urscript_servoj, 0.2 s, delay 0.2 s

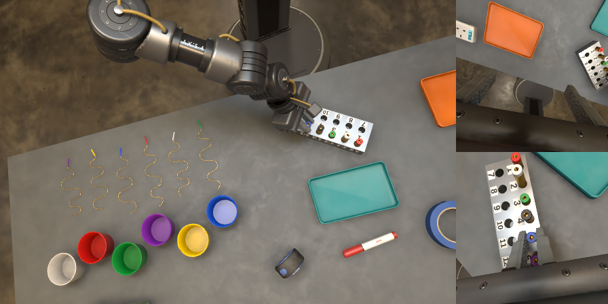R joints 88 34 -113 99 -37 -12 101, 593 -155 63, 33 37 -87, 74 -67 0, 15. L joints 120 12 -124 73 -72 35 148, 616 181 290, 0 0 -100, 0 -100 0, 110. Torso joints 764. Camera 800 -336 865, -26 -4 -96, 35 93 -13
servoj([1.5377, 0.5982, -1.9727, 1.7243, -0.6445, -0.2136, 1.7690]) # right
rq_move(221) # right
servoj([2.0871, 0.2021, -2.1641, 1.2741, -1.2648, 0.6193, 2.5855]) # left
rq_move(0) # left
set_torso([0.764])

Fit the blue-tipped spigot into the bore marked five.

servoj([1.5158, 0.5946, -1.9742, 1.7089, -0.6292, -0.2201, 1.7513]) # right
rq_move(255) # right
